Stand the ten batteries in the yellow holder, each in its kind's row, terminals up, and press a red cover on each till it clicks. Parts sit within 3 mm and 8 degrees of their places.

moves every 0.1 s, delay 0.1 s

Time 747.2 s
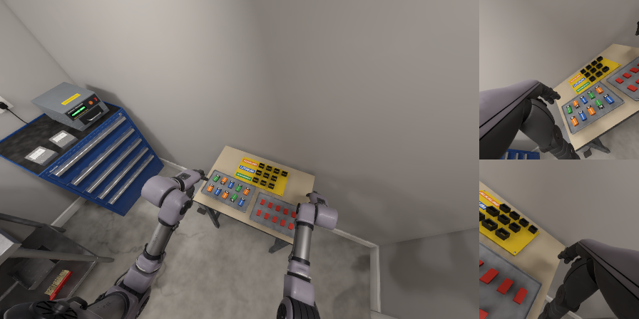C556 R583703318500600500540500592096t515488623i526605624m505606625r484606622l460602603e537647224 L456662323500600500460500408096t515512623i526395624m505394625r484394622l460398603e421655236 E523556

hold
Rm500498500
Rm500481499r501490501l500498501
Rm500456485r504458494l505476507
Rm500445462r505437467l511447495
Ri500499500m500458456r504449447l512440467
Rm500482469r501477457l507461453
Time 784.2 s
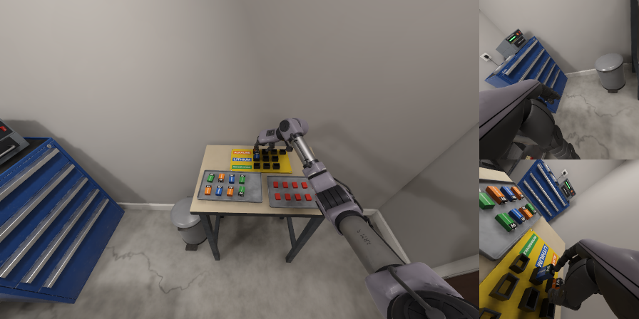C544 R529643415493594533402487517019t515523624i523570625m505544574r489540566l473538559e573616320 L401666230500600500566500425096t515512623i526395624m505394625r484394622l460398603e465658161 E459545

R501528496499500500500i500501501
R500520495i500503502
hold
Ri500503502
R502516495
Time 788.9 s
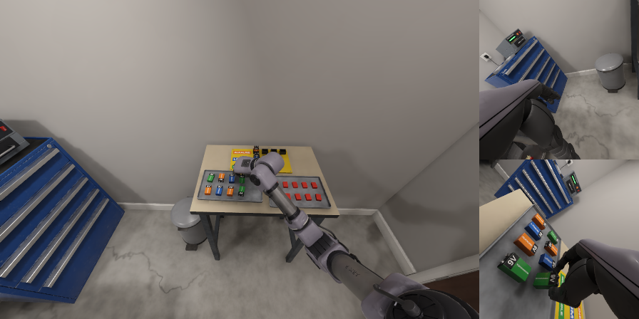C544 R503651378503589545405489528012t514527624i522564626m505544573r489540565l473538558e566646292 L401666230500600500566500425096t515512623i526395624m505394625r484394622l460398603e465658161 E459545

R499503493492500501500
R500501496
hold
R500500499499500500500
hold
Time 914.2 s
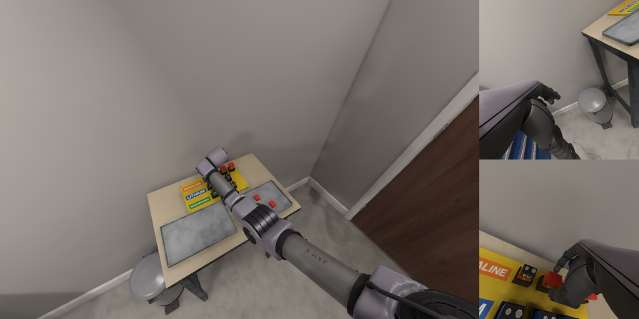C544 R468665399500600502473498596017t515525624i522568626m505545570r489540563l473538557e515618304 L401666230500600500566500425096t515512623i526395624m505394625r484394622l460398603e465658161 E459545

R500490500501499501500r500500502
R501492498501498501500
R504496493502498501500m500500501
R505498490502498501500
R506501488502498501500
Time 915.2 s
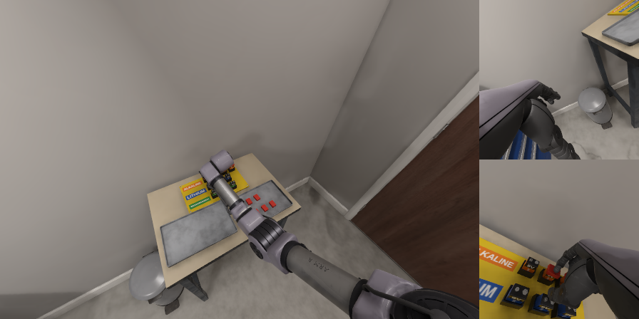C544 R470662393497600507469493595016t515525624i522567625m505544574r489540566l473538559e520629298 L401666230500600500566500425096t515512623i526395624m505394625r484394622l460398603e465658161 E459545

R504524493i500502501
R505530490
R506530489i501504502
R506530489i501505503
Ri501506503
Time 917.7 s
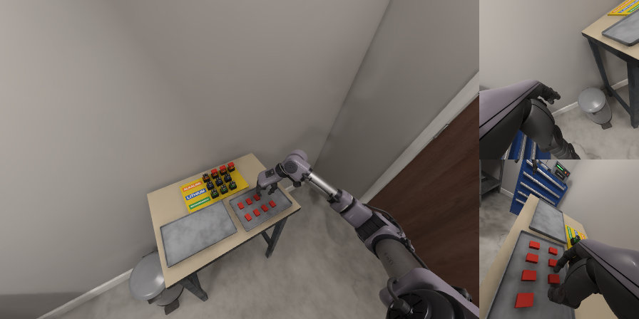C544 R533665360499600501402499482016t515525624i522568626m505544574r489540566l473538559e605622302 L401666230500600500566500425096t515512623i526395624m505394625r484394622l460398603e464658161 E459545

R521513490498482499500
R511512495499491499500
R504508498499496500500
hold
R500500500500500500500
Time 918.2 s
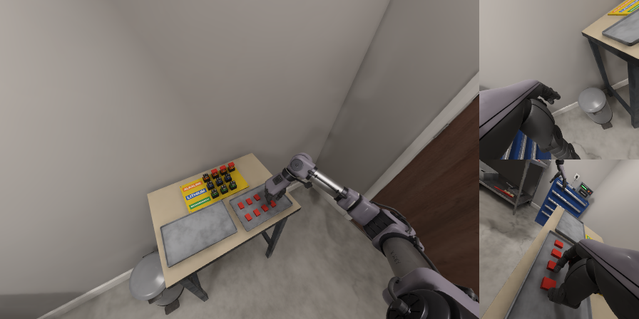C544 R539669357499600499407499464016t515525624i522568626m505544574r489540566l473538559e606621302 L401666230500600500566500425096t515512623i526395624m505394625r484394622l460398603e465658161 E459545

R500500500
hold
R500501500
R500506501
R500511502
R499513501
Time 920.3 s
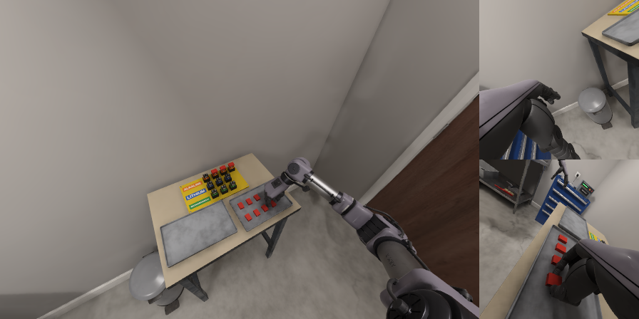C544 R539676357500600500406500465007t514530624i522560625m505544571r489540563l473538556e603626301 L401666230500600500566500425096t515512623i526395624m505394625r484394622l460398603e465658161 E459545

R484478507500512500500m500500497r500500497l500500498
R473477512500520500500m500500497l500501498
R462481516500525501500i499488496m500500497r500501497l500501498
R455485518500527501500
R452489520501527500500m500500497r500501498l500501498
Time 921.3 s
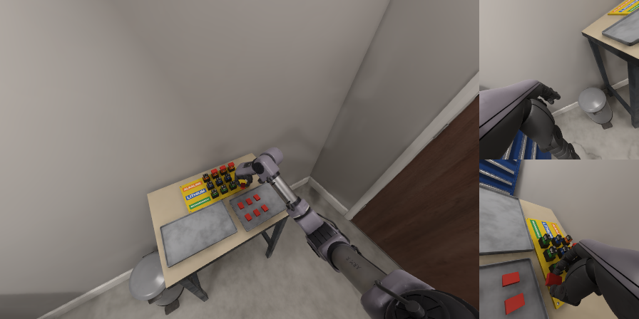C544 R501661374498600500408499539007t514530624i522560626m505544563r488542556l472540551e564640301 L401666230500600500566500425096t515512623i526395624m505394625r484394622l460398603e465658161 E459545

R451498521501525499500
R450498520501525499500
R450499521501526499500
R452500520501527500500
R456502518501527500500
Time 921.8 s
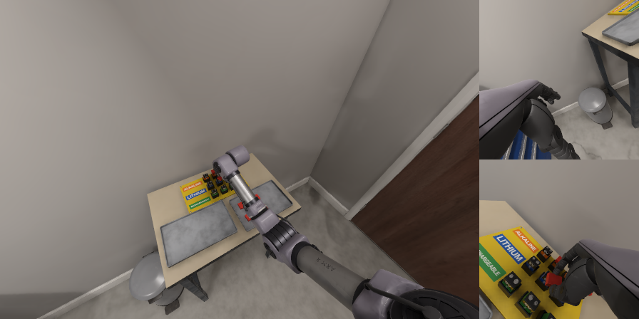C544 R475659386499600500437499577007t514530624i522560626m505545563r488543556l472540551e528633299 L401666230500600500566500425096t515512623i526395624m505394625r484394622l460398603e465658161 E459545

R462503516501525499500
R473505511501519499500
R484506506501512499500
R494506502501506500500
hold
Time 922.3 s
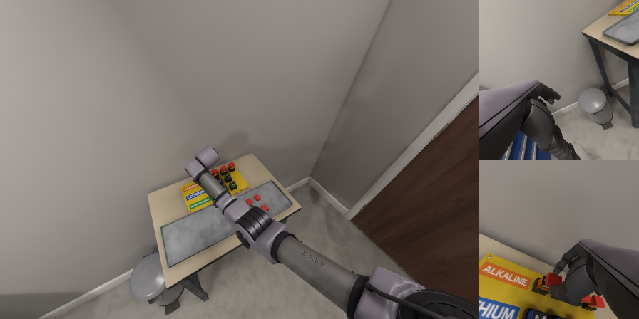C544 R457661393499600501473499596007t514530624i522560626m505545563r488543556l472540551e509614301 L401666230500600500566500425096t515512623i526395624m505394625r484394622l460398603e465658161 E459545

hold
hold
R499504499500500499500
R499507499
R499507499
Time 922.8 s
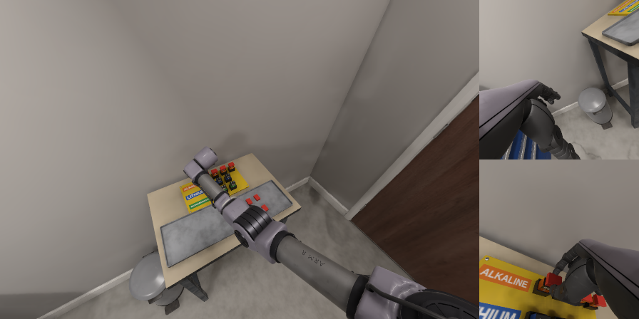C544 R457662393500600501473498596007t514530624i522560626m505545563r488543556l472540551e509615301 L401666230500600500566500425096t515512623i526395624m505394625r484394622l460398603e465658161 E459545

R500505500
R500505500
R500505500
hold
hold
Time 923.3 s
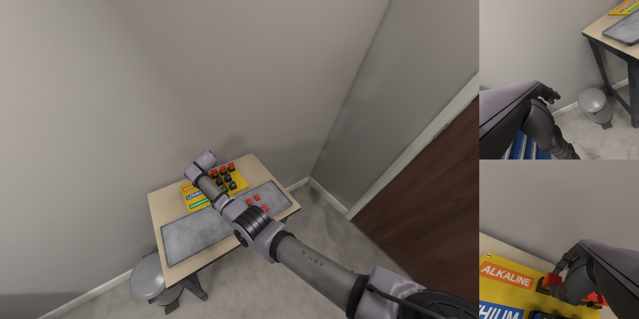C544 R456665393500600502473498596007t514530624i522560626m505545563r488543556l472540551e509614301 L401666230500600500566500425096t515512623i526395624m505394625r484394622l460398603e465658161 E459545

Rt503509498i499491497
Rt501503499i500497499
Rt500499500i500501500
hold
Rt500499500i500501500
Rt500499500
Rt500497500i500503500
Rt500495500i501507500m500499503r500499503l500499502
R500500500m500499506r500498506l501498505
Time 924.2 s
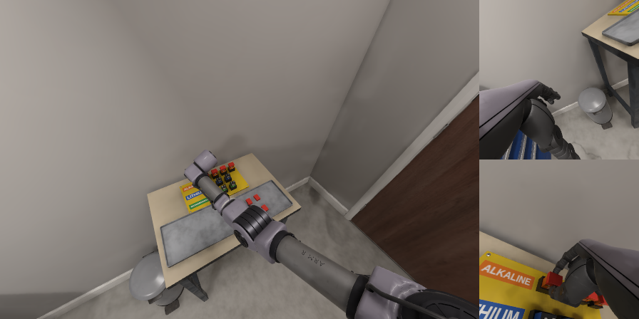C544 R457665393500600501473499596014t514526624i522565626m505545563r488543556l472540551e509614301 L401666230500600500566500425096t515512623i526395624m505394625r484394622l460398603e465658161 E459545

Rt500499500i500503500m500500507r500497507l501497505
R500499500m500500506r500498506l500498505
R500495500m500500506r500499504l500499504
R500491500r500500503l500500503
R500491500501499500500
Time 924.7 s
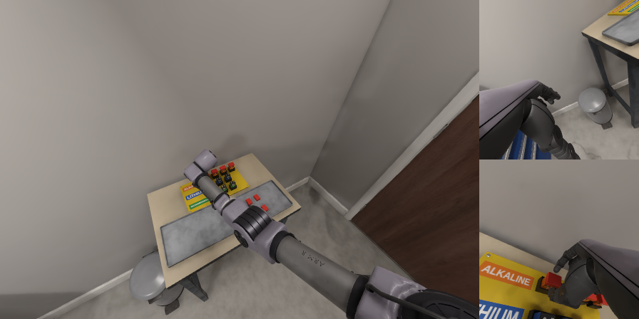C544 R457664393500600501473499596016t515525624i522568626m505544572r489540565l473537558e509614301 L401666230500600500566500425096t515512623i526395624m505394625r484394622l460398603e465658161 E459545

R501492498502498501500
R504496493502497501500
R506499489502497501500
R506501488502498501500
R505502489
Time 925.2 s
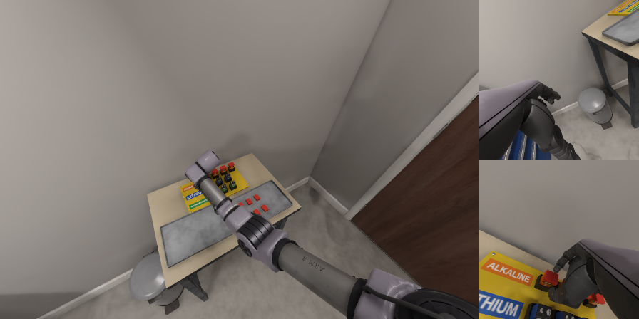C544 R458661390498600505469495595016t515525624i522568626m505544574r489540566l473537559e512622298 L401666230500600500566500425096t515512623i526395624m505394625r484394622l460398603e465658161 E459545

R504505493501499500500
R502509498
R502512498
R504518496
R505524493
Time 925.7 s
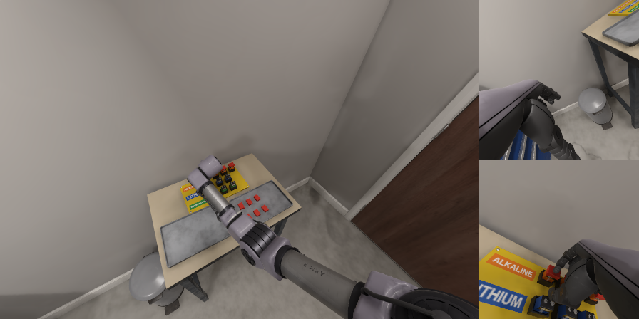C544 R459663387497600508468491594015t515525624i522567625m505544574r489540566l473537559e514628294 L401666230500600500566500425096t515512623i526395624m505394625r484394622l460398603e465658161 E459545

R507530491
R507531490i500504501
Ri500505502
Ri500506503
Ri500507503
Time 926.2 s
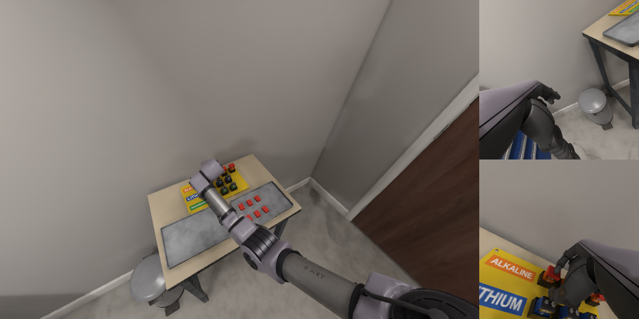C544 R459664387494599511468488594014t515525624i522565623m505544574r489540566l473537559e516630292 L401666230500600500566500425096t515512623i526395624m505394625r484394622l460398603e465659160 E459545

R506527490i501507504
R504513494i501508504
R502499497494499496500i501508504
R504495498496496497500i501508503
R509493499498491498500
R518493496499483498500i500498499
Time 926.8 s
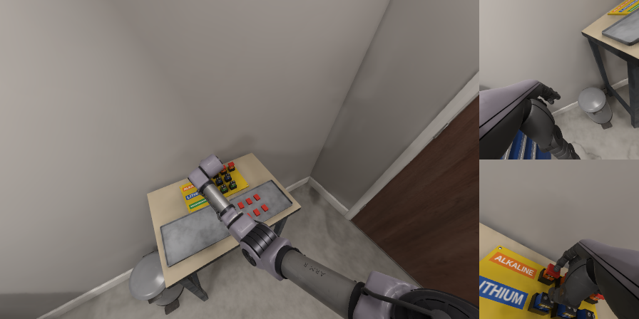C544 R460662387497600507465493594018t515525624i523572627m505544574r489540566l473537559e515628294 L401666230500600500566500425096t515512623i526395624m505394625r484394622l460398603e465658161 E459545

R527496492499477498500i500495498
R534499489499473499500i500495498
R539499487499471499500
R542500486499471499500
R544501485499470499500
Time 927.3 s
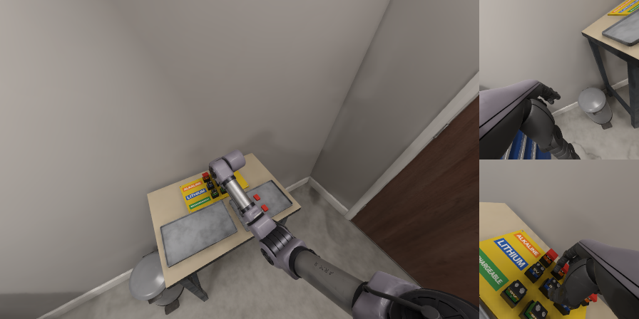C544 R475660382497600505430495571016t515525624i522568626m505544574r489540566l473537559e531637296 L401666230500600500566500425096t515512623i526395624m505394625r484394622l460398603e464658161 E459545

R544503485498470499500
R545503485498470499500
R545504485499470499500
R545505485499470499500
R543506486498470499500
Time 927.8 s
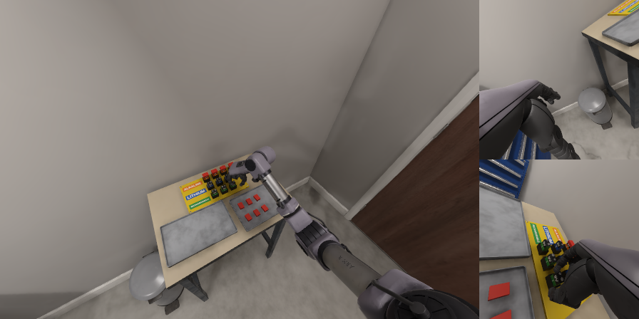C544 R499661374498600503403498523016t515525624i522568626m505544574r489540566l473537559e562639303 L401666230500600500566500425096t515512623i526395624m505394625r484394622l460398603e464658161 E459545

R539507487498471499500
R534510489498473499500
R527512491499476499500
R518513494499482499500
R510513497499490500500
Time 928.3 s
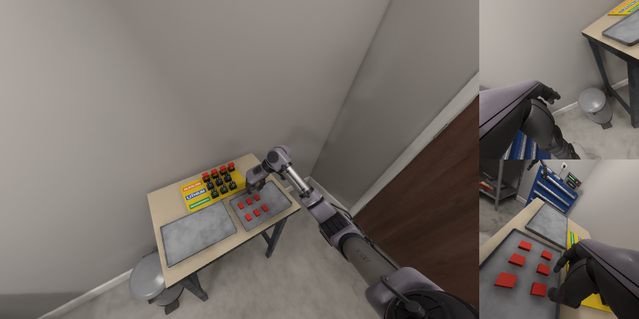C544 R518666367499600501404500471016t515525624i522568626m505544574r489540566l473537559e578633307 L401666230500600500566500425096t515512623i526395624m505394625r484394622l460398603e464658161 E459545

R503508499499496500500
hold
hold
hold
R500505500
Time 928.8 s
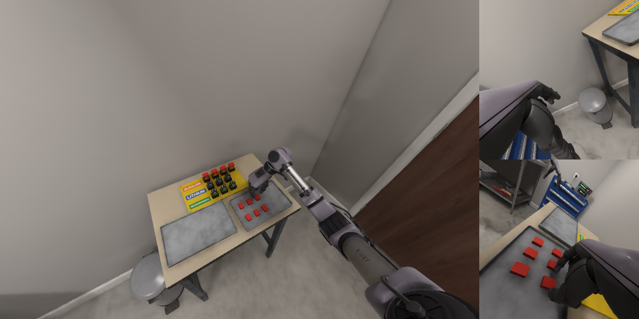C544 R521670366500600500407500462016t515525624i522568626m505544574r489540566l473537559e577632307 L401666230500600500566500425096t515512623i526395624m505394625r484394622l460398603e465658161 E459545

R499511500
R499513500
R500512500
R500509500
R500505500t501501500i500498500
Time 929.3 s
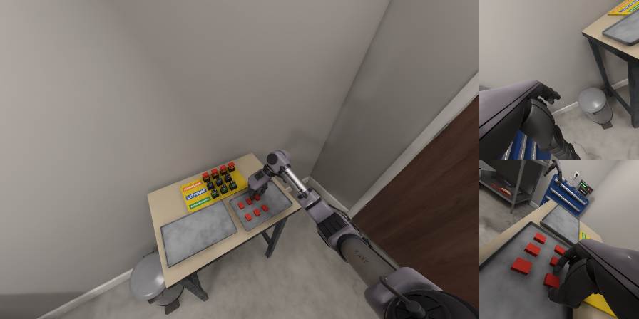C544 R521675366500600499407500462016t515525624i522568626m505544574r489540566l473537559e576634306 L401666230500600500566500425096t515512623i526395624m505394625r484394622l460398603e465658161 E459545

Rt500504500i499495500
R500501500i499495500
Rt500504500i499494500
Rt500504500i499494500
Rt500504500i499494500
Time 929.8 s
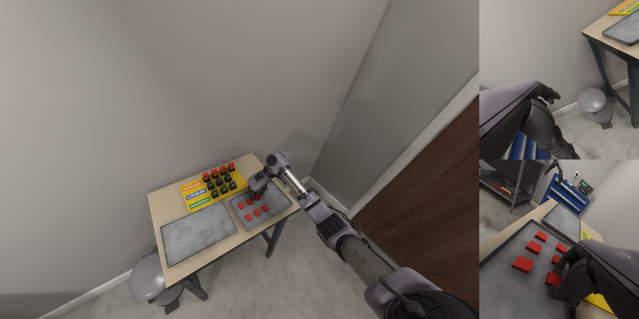C544 R521676366500600500407500462010t515529624i522563626m505544574r489540566l473537559e575634306 L401666230500600500566500425096t515512623i526395624m505394625r484394622l460398603e465658161 E459545

Rt501502500i500496499
Rt501506498i499493497m500500499r500500499l500500499
Rt502511496i499489495m500500497r500500497l500500497
Rt501512497
R499499500500501500500t502513497i499489496m500500497r500500497
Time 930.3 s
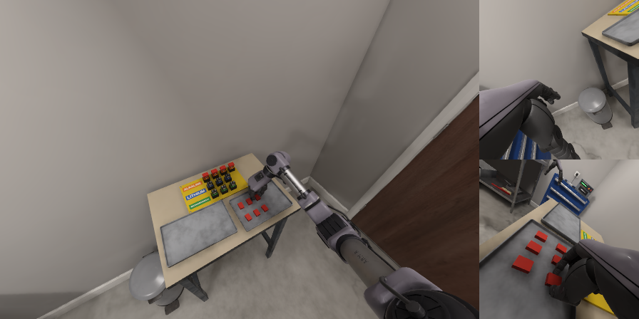C544 R521676366500600500407500462008t514529624i522560625m505544573r489540565l473537558e575634306 L401666230500600500566500425096t515512623i526395624m505394625r484394622l460398603e465658161 E459545

R498494501500504500500t502512497m500500497r500500497l500500498
R496489503500508500500m500500497l500500498
R492486506500514500500m500500497r500500497l500500498
R488486510500521500500t503512497m500500497r500501497l500501498
R484486513500525501500
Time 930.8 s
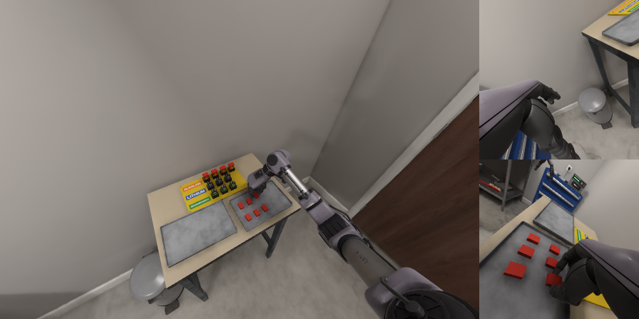C544 R519672367500600500403500474007t514530624i522560625m505544568r489540560l473537554e577634306 L401666230500600500566500425096t515512623i526395624m505394625r484394622l460398603e465658161 E459545

R481486514500527501500m500500497r500501498l500501498
R479487515501527500500
R477488516501527500500m500501497r500501498l500501498
R476489517500527500500
R477489517500527500500
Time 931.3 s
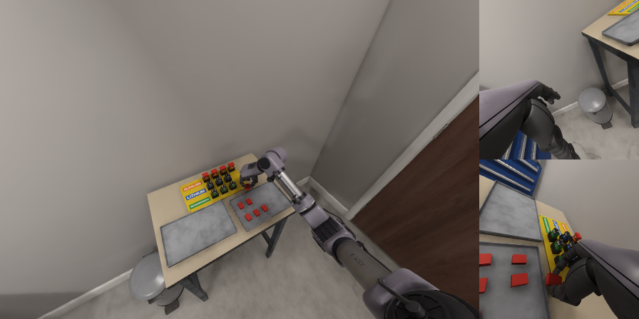C544 R508665375499600500403499523007t514530624i522560625m505544564r488542557l473539552e570637304 L401666230500600500566500425096t515512623i526395624m505394625r484394622l460398603e465658161 E459545

R478490517501527500500
R477491517501527500500
R477492517501527500500
R477493517501528499500
R479495516500527499500
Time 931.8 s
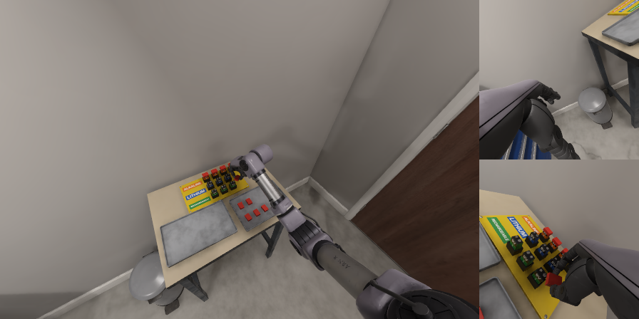C544 R496659385498600500426499568007t514530624i522560625m505545563r488542556l472539551e551639302 L401666230500600500566500425096t515512623i526395624m505394625r484394622l460398603e465658161 E459545

R480497515500527500500
R484501512501525499500
R487504509501522499500
R492508505500515499500
R496510503500508499500
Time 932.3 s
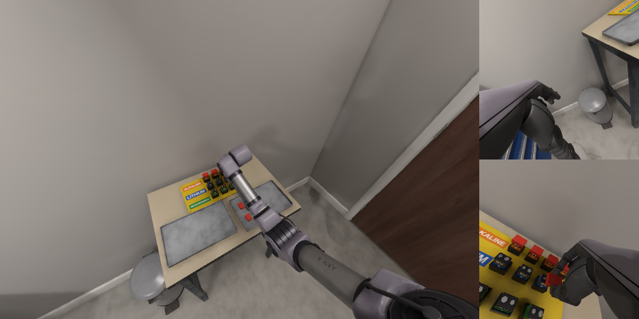C544 R487658392499600501466499594007t514530624i522560625m505545563r488542556l472539551e532634300 L401666230500600500566500425096t515512623i526395624m505394625r484394622l460398603e465658161 E459545

R498507501
R500502500501501500500
hold
hold
R499503500
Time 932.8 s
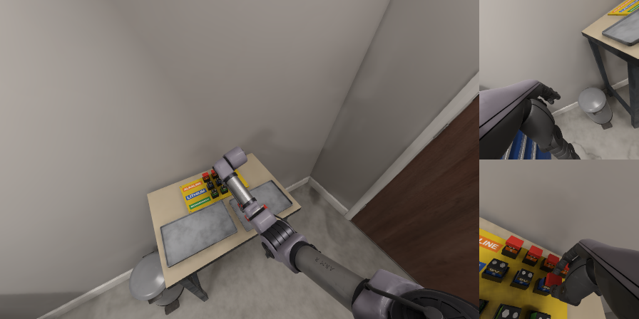C544 R486661393500600502473498596007t514530624i522560625m505545563r488542556l472539551e530634299 L401666230500600500566500425096t515512623i526395624m505394625r484394622l460398603e465658161 E459545

R498506500
R499507500t504512497r500501500l500501500
R500506500
R500505500
R500505500
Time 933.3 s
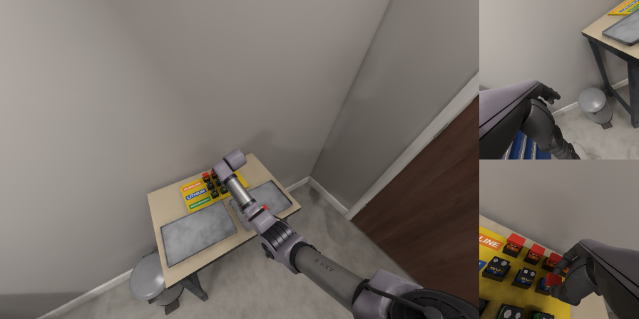C544 R485664393500600502473498596008t515530624i522560625m505545563r488543556l472540551e530634299 L401666230500600500566500425096t515512623i526395624m505394625r484394622l460398603e465658161 E459545

hold
hold
R500501499
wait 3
Rt501506498i499494498
Rt500499500i500499500
Ri500501500
R500501500
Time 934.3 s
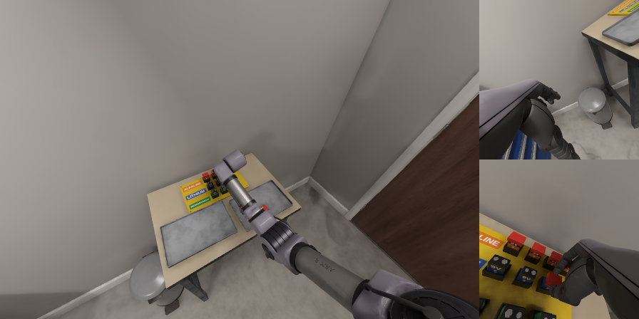C544 R485665393500600502473498596009t515529624i522561626m505545563r488543556l472540551e530634299 L401666230500600500566500425096t515512623i526395624m505394625r484394622l460398603e465658161 E459545

Rt500499500i500501500
Ri500501500
Rt500495500i500505500m500500501
Ri501506500m500499505r500498504l500499504
Rt500497500i500504500m500498507r500497506l501497505
Rm500498508r500498507l501498506
